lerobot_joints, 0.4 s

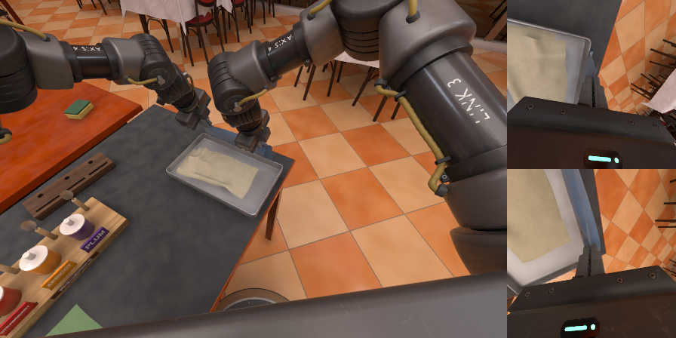R joints 111 -5 -125 93 -69 0 130, 576 -81 117, 34 -24 -91, 74 -52 42, 2. L joints 103 12 -120 76 -44 6 -146, 689 80 116, 34 -25 -91, 74 -52 42, 2. Torso joints 657. Base. Head -7 53. Camera 125 -9 585, 60 -7 -80, -12 -99 0
{"right_j1.pos": 111.1, "right_j2.pos": -4.8, "right_j3.pos": -125.1, "right_j4.pos": 93.1, "right_j5.pos": -68.9, "right_j6.pos": 0.3, "right_j7.pos": 129.8, "right_grip.pos": 2, "left_j1.pos": 103.1, "left_j2.pos": 12.3, "left_j3.pos": -120.0, "left_j4.pos": 76.4, "left_j5.pos": -44.3, "left_j6.pos": 5.6, "left_j7.pos": -145.6, "left_grip.pos": 2, "t1.pos": 657.1, "forward.pos": 0.0, "left.pos": 0.0, "turn_left.pos": 0.0, "pan.pos": -6.9, "tilt.pos": 52.7}

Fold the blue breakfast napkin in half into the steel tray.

{"right_j1.pos": 110.1, "right_j2.pos": -6.9, "right_j3.pos": -123.8, "right_j4.pos": 95.5, "right_j5.pos": -70.0, "right_j6.pos": 0.1, "right_j7.pos": 134.2, "right_grip.pos": 3, "left_j1.pos": 103.3, "left_j2.pos": 15.9, "left_j3.pos": -120.1, "left_j4.pos": 83.4, "left_j5.pos": -44.7, "left_j6.pos": 2.4, "left_j7.pos": -144.0, "left_grip.pos": 3, "t1.pos": 656.8, "forward.pos": 0.0, "left.pos": 0.0, "turn_left.pos": 0.0, "pan.pos": -7.0, "tilt.pos": 52.7}
